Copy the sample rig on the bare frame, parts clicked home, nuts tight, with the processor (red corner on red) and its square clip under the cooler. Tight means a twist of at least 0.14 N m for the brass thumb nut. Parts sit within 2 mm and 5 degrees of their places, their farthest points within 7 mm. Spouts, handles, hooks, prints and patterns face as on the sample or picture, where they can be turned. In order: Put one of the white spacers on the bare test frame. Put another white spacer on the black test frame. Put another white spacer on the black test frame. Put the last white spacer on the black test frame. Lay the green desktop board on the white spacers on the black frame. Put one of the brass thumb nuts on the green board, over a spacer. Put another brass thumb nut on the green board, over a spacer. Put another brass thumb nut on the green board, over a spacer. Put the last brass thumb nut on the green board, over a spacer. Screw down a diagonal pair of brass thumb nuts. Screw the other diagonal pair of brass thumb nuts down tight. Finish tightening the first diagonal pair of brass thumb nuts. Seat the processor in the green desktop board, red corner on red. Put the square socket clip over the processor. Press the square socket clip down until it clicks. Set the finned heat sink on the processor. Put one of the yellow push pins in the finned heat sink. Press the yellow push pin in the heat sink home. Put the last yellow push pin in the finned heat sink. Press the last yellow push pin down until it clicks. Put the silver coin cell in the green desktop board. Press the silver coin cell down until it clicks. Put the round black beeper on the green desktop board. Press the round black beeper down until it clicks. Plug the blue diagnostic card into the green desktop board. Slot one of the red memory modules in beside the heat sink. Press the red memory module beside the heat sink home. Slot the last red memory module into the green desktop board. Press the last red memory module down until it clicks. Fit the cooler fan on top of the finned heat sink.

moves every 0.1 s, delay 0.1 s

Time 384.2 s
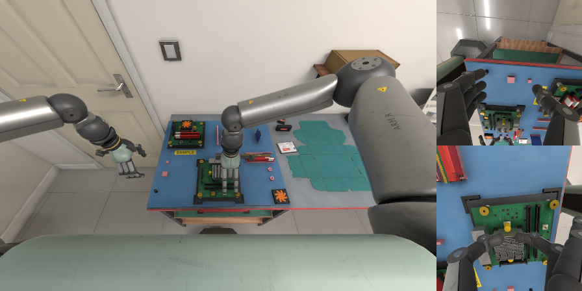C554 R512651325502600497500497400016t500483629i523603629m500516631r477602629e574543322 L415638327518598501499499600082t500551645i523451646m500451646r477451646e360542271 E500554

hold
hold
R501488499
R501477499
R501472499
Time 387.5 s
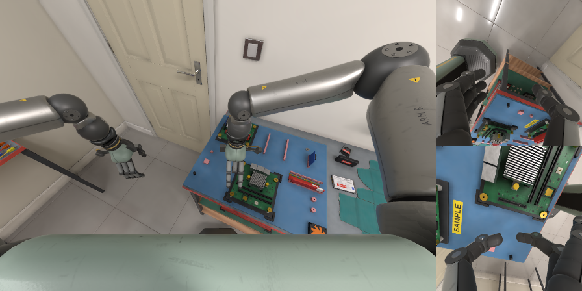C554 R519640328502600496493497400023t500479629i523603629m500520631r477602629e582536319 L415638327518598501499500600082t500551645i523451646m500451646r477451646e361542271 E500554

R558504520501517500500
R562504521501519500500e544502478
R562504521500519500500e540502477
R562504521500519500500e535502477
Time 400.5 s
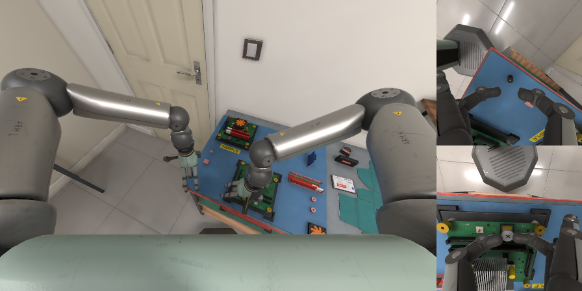C554 R528659298497600500404497526015t500480629i523594637m500513630r477587641e593556315 L468655329500600497489503599026t500523629i523397629m500480630r477397629e406546317 E500554

R501503499500496500500
R501504499t500503498m500497499
R500505499
hold
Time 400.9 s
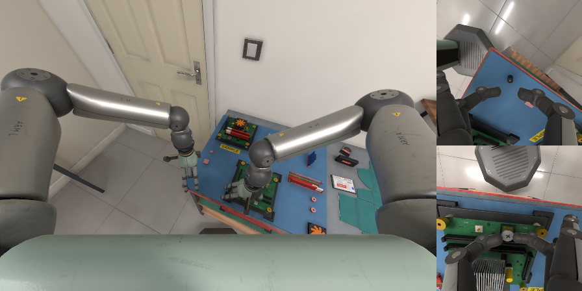C554 R528661298497600500402497521015t500481628i523594637m500513631r477587641e593557315 L468655329500600497489503599026t500523629i523397629m500480630r477397629e406546317 E500554

R499501499
hold
hold
hold
R500499499500498500500
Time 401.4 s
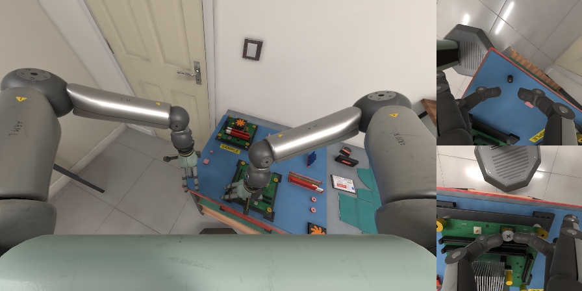C554 R528661298497600500402497521015t500481628i523594637m500514631r477587641e593558315 L468655329500600497489503599026t500523629i523397629m500480630r477397629e406546317 E500554

R500500499500495501500e501498499
R500500499501491501500
R501500499501488502500
R500500499500489502500
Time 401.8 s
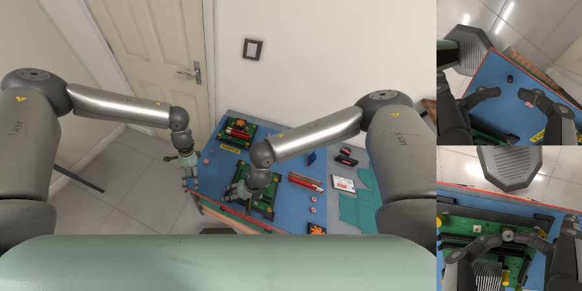C554 R528662298496600500401496511015t500481628i523594637m500514631r477587641e593557315 L468655329500600497489503599026t500523629i523397629m500480630r477397629e406546317 E500554

R500501498500491501500
R500503499
R500505499500498500500t500503499m500495498
R500504499
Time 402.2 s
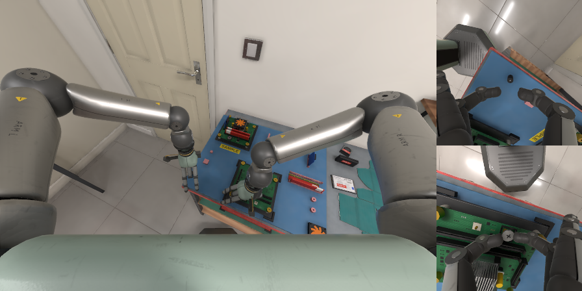C554 R528662297494600499400495501015t500481628i523594637m500514631r477587641e595557314 L468655329500600497489503599026t500523629i523397629m500480630r477397629e406546317 E500554

hold
R500504499500500501500
hold
hold
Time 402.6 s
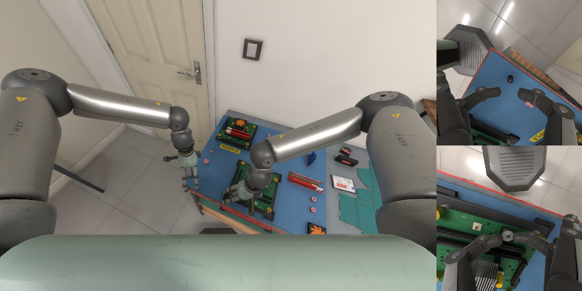C554 R528663298495600500400495500015t500481628i523594637m500513631r477587641e594558315 L468655329500600497489503599026t500523629i523397629m500480630r477397629e406546317 E500554

R500502499
R500501499
hold
hold
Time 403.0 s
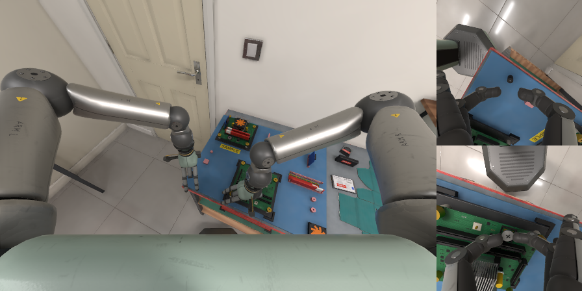C554 R528662297495600500400495500015t500481628i523594637m500513631r477587641e594557315 L468655329500600497489503599026t500523629i523397629m500480630r477397629e406546317 E500554

Rt500501500m500498499
Rt500500499m500500501
Rt500499500m500501500
hold
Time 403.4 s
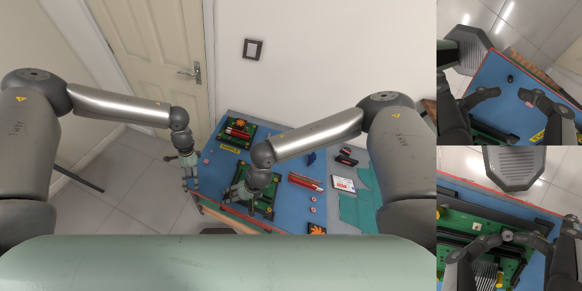C554 R528662297495600500400495500015t500480628i523594637m500513631r477587641e594557315 L468655329500600497489503599026t500523629i523397629m500480630r477397629e406546317 E500554

Rt500498500m500502500
Rm500502500
Rt500494500m500505500
R501501500m500504500
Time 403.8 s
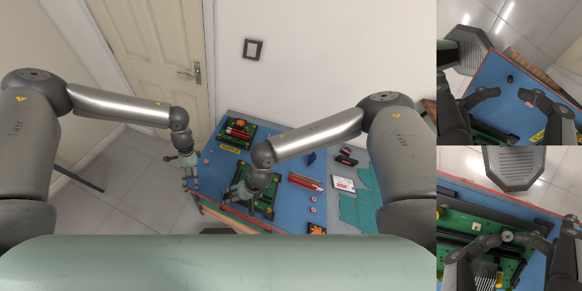C554 R528662297495600499400495500018t500480628i523594637m500515631r477587641e594558315 L468655329500600497489503599026t500523629i523397629m500480630r477397629e406546317 E500554

Rt500493501
hold
R501500499
R501498499t500496502
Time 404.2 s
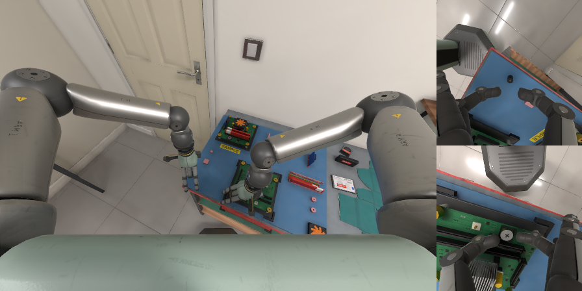C554 R528662298495600499400495500025t500475627i523594637m500518631r477587641e595558315 L468655329500600497489503599026t500523629i523397629m500480630r477397629e406546317 E500554

R501496499
R501495499
R500495499t500502500i500502498m500501499r500504498
Rt500505500i500505496r500510493
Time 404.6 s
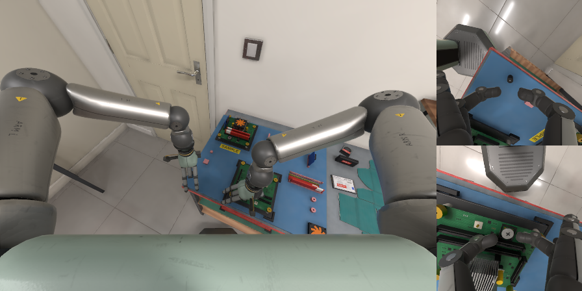C554 R528661297494600499400494500029t500472629i523594637m500518631r477587641e595557314 L468655329500600497489503599026t500523629i523397629m500480630r477397629e406546317 E500554

Rt500506500r500511492
Ri500505496m500501500r500509493
Ri500504497r500508494
Ri500504497
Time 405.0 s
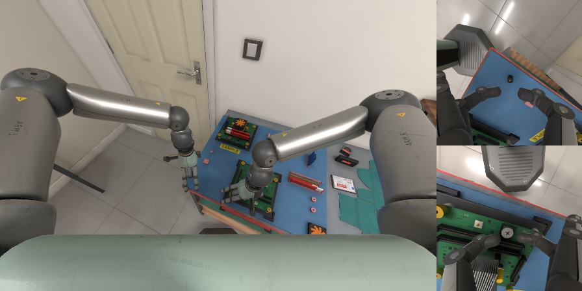C554 R528661297494600499400494500024t500477629i523597634m500519630r477598633e595556314 L468655329500600497489503599026t500523629i523397629m500480630r477397629e406546317 E500554

Rt500501500r500504497
Ri500504496
hold
Rt500503500m500497500
Rt500505500m500495500
hold
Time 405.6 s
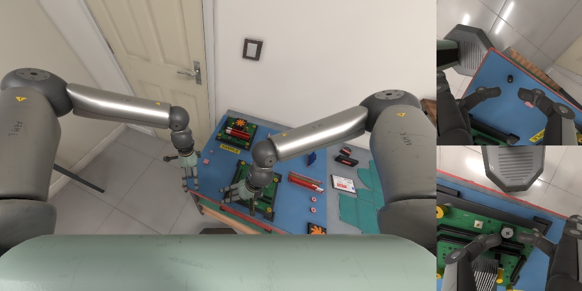C554 R528661297494600499400494500022t500479629i523599633m500519630r477602630e595556314 L468655329500600497489503599026t500523629i523397629m500480630r477397629e406546317 E500554

Rt500504500m500495500
Rt500503500m500495500
Rt500503500m500495500
Rt500504500
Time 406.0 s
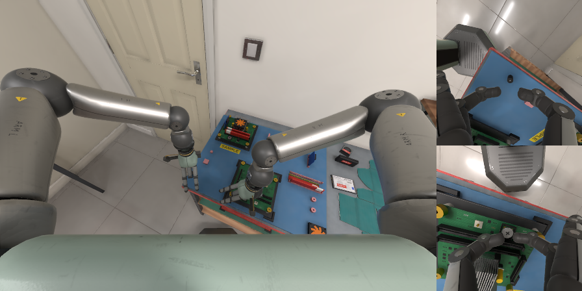C554 R528661297494600499400494500012t500483629i523598633m500513630r477602630e595556314 L468655329500600497489503599026t500523629i523397629m500480630r477397629e406546317 E500554

Rt500504500
Rt500501499m500497499
Rt500505496i500502498m500490494r500499501
R500501499t500502499i500504496m500500501r500501499
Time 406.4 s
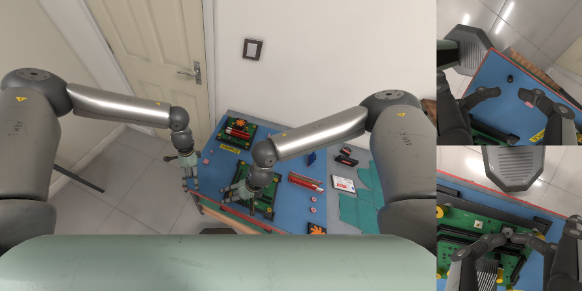C554 R528661297494600499400494500005t500487629i523598633m500509630r477601630e595556314 L468655329500600497489503599026t500523629i523397629m500480630r477397629e406546317 E500554

R501504499t500504498i500503497m500496498r500499500
R501506499500498500500t500500501m500505503r500502498
R500504499500495500500
R500502499500489500500e498498501
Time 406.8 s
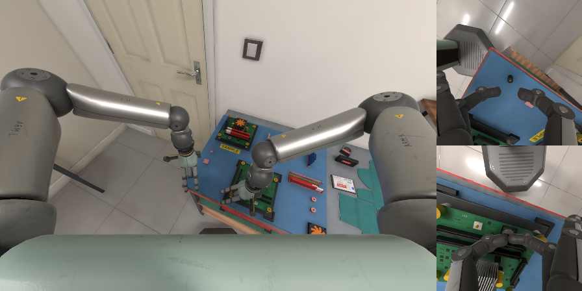C554 R528662297494600499400494498000t500489628i523597634m500507629r477599632e595558314 L468655329500600497489503599026t500523629i523397629m500480630r477397629e406546317 E500554

R500502499500480500500t500499501
R500502500501476500500t500499502
R499503502501478501500r500503497
R499506502500485501500
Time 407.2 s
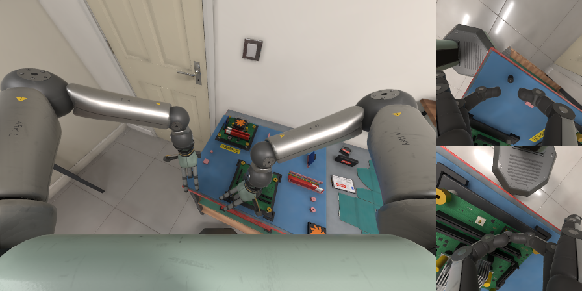C554 R528663297495600498405495471002t500490627i523597634m500510630r477601631e594557315 L468655329500600497489503599026t500523629i523397629m500480630r477397629e406546318 E500554

R499510501499493501500t500498503
R499514501t500497503
R498517501t500496504
R498518501499500502500t500495505
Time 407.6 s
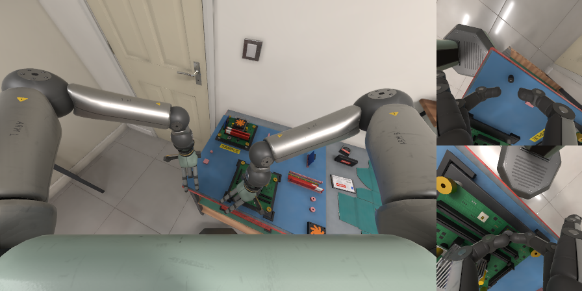C554 R528663298497600498408496462001t500491626i523597634m500510630r477600631e593557317 L468655330500600497489503599026t500523629i523397629m500480630r477397629e406546318 E500554

Rt500495507
hold
Rt500495508m500501502
Rt500494508
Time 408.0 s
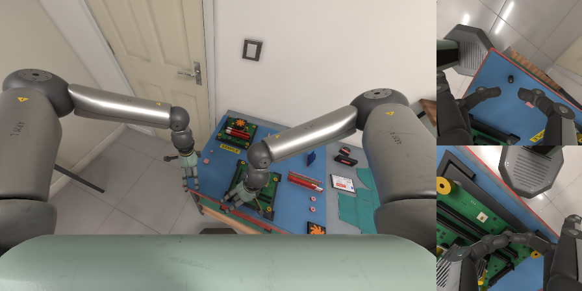C554 R528663298498600499407498462002t500490626i523597634m500510629r477600631e591557317 L468655330500600497489503599026t500523629i523397629m500480630r477397629e406546319 E500554

R499513501t500489509m500505502e508507495
R499507501t500485510m500509503
R500501501t500483509m500510502
R501495502t500483508
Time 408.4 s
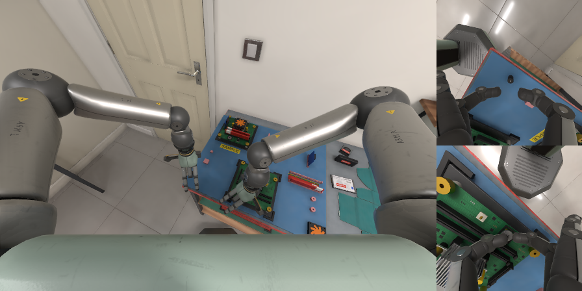C554 R528663298498600499407497462009t500487629i523597634m500514631r477600631e591556317 L468655330500600497489503599026t500523629i523397629m500480630r477397629e406546318 E500554

R502490501t500484506m500501499
R502487500t500487503m500498499
R502488500t500492501
Rt500503497
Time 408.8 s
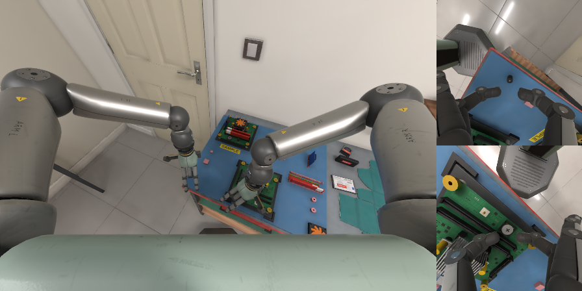C554 R528658298495600498408495462027t500473634i523597634m500517631r477600631e594553315 L468655329500600497489503599026t500523629i523397629m500480630r477397629e406546317 E500554

Rt500509496
Rt500509496
Rt500507497
hold
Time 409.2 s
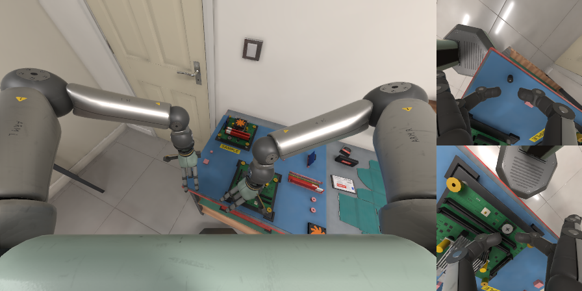C554 R528657297495600497408494462019t500479631i523597634m500517631r477600631e595552315 L468655329500600497489503599026t500523629i523397629m500480630r477397629e406546317 E500554

hold
hold
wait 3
R500501499500505500500t500502500i500506495m500496500r500502498
R500501500500511500500t500504500m500495500
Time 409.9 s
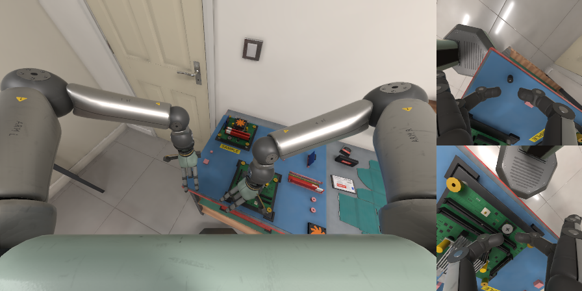C554 R528658297495600497407494462017t500482629i523597634m500516631r477600631e595552315 L468655329500600497489503599026t500523629i523397629m500480630r477397629e406546317 E500554

R500501500501520499500m500495500
R500502499501528499500t500504500m500496500e497503501
R499502498500535499500t500501499m500497499
R499502499500538499500t500507495i500498502m500488493r500501499
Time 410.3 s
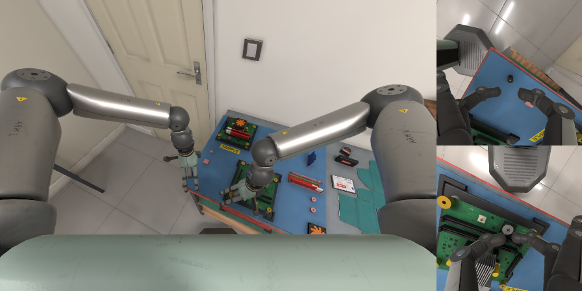C554 R528659298495600500400495496008t500486630i523603629m500511631r477600632e594554315 L468655329500600497489503599026t500523629i523397629m500480630r477397629e406546317 E500554

R500502500500537498500t500502499i500500499m500499500r500503497
R500502500500533498500t500504498i500499501m500494497r500502498e495504503
R500502499500527499500t500500502i500502498m500505503r500504496
R500503499500519499500
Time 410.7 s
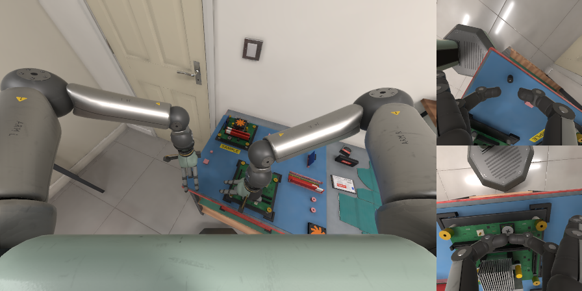C554 R528659298498600502411497546000t500489628i523600631m500506628r477599633e592556315 L468655329500600497489503599026t500523629i523397629m500480630r477397629e406546317 E500554

R500506499500510500500t500499501i500502498r500504496
R500510499i500502498
R500510499
R500507499i500503497
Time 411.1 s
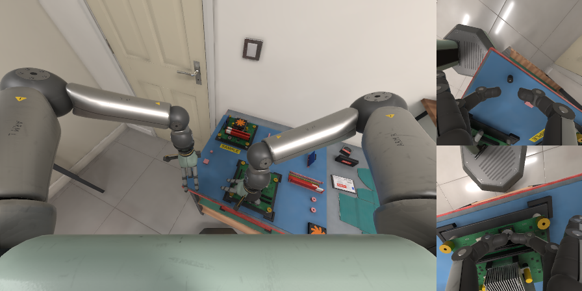C554 R528663298498600502418498558003t500489628i523600631m500510630r477598633e592559315 L468654329500600497489503599026t500523629i523397629m500480630r477397629e406546317 E500554

R500505500r500504496
Ri500502498
Rt500502500i500501499m500495498r500503497
Rt500505498i500498502m500490495r500500499
R500504500500499500500t500508496i500495504m500485492r500497502
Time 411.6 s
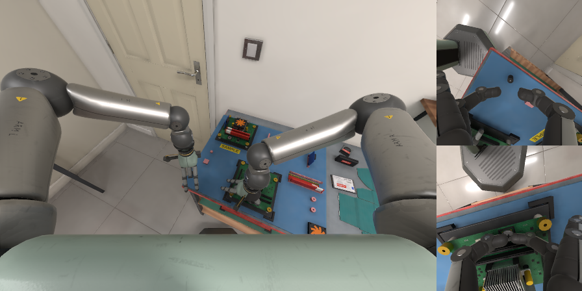C554 R528663298498600502418498557004t500489627i523600632m500510629r477598633e592559316 L468655329500600497489503599026t500523629i523397629m500480630r477397629e406546317 E500554

R499503500500495500500i500493505m500489494r500496503
R498502500500490500500t500505499i500493505m500493497r500496503
R498502500501487500500t500503501i500493505m500497499r500498501
R499502500501487501500t500502502i500493504m500499501r500499501e500497500
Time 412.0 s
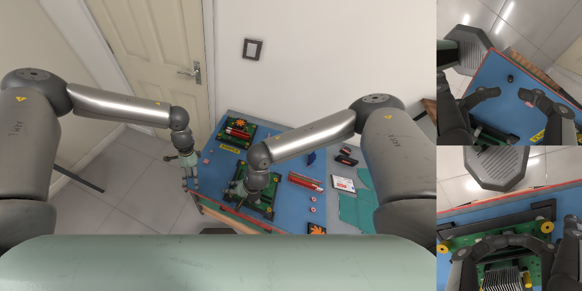C554 R528663298499600501414498551000t500491625i523593637m500504626r477590639e592560316 L468654329500600497489503599026t500523629i523397629m500480630r477397629e406546317 E500554

R499502500500487501500t500501502i500493504m500501501
R499503500500487500500t500500502i500496502m500502502r500503498
R499503500500486500500t500499502i500498501m500502502r500505496
R499503500500487500500t500499503i500502499m500503502r500506495
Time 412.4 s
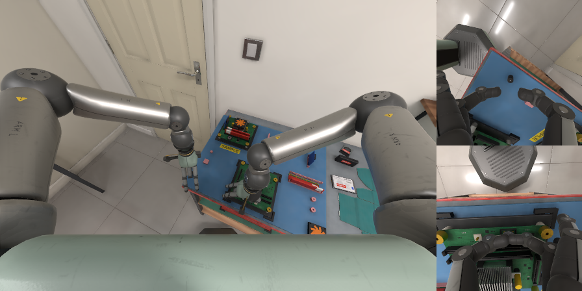C554 R528663298498600501406498534000t500491625i523586641m500505627r477588641e591558316 L468655329500600497489503599026t500523629i523397629m500480630r477397629e406546317 E500554

R499503500500492500500i500505497r500507495
Ri500507495r500509494
Rt500498503i500507495m500503503r500509493
Ri500506496
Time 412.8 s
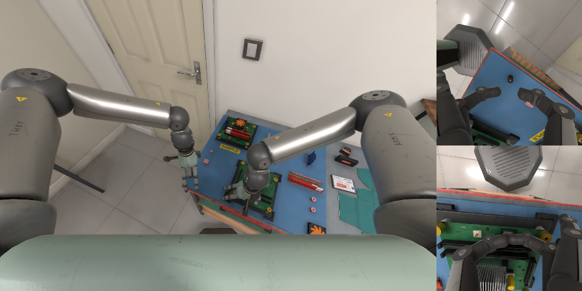C554 R528663298498600500403498523000t500491626i523589639m500506627r477592638e591558316 L468655329500600497489503599026t500523629i523397629m500480630r477397629e406546317 E500554

R499502501i500505497
R500498500t500497503i500504497m500504503r500503498
R500493500t500494503i500505496m500507503r500504497
R500488499t500492502i500506495m500509502r500504496
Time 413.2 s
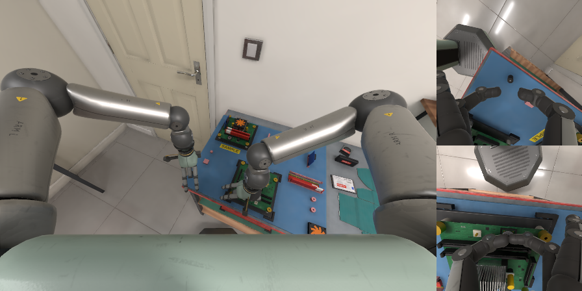C554 R528663298498600501403498523000t500490627i523596635m500507629r477598633e591558316 L468655329500600497489503599026t500523629i523397629m500480630r477397629e406546317 E500554

R500485499i500506495
R500490499
Rr500504496
Rr500504496
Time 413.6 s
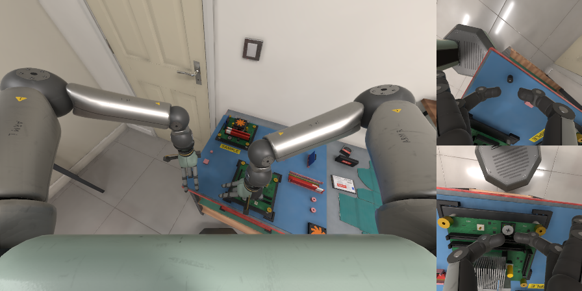C554 R528658297498600501403498523014t500483629i523602630m500515631r477599633e592554316 L468655329500600497489503599026t500523629i523397629m500480630r477397629e406546317 E500554

Rr500504496
hold
hold
R500500499501505500500t500504500m500496499
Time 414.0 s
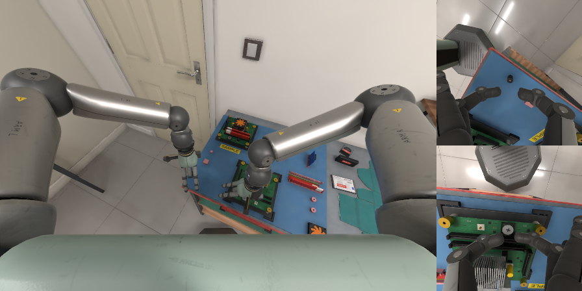C554 R528658298498600500403498523016t500482629i523603629m500516631r477598633e592554316 L468655329500600497489503599026t500523629i523397629m500480630r477397629e406546317 E500554

R500500499500511500500t500505500m500495499
R500501499500519501500m500495500
R500502500500525501500t500501499i500499501m500497498r500504496e501503498
R500503500500524500500t500507496i500496504m500488493r500502498
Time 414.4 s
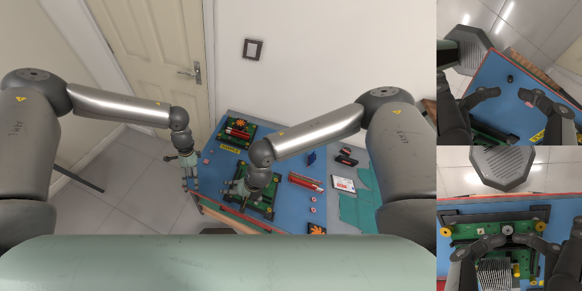C554 R528659298498600501410497543008t500486629i523603629m500512630r477598633e592555316 L468655329500600497489503599026t500523629i523397629m500480630r477397629e406546317 E500554

R500503500500517500500t500501500i500501500m500499500r500504496
R500507499500509500500t500503498i500499501m500495498r500504497
R500510499t500499502i500502498m500505504r500502498
R500510499r500503497
